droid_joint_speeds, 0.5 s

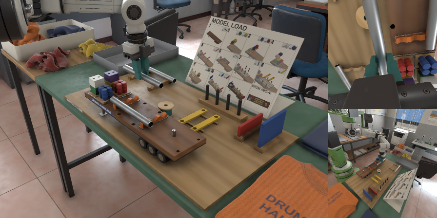R joints -51 83 96 103 -79 -83 55, 781 -18 160, 7 -2 -100, -95 30 -7, 21. Torso joints 445. Base. Camera -16 -607 606, 73 46 -51, 52 -85 -2

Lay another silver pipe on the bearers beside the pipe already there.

[0.09, -0.08, 0.11, 0.48, 0.10, -0.09, -0.57, 1.00, -0.001, 0.000, 0.000, 0.000]
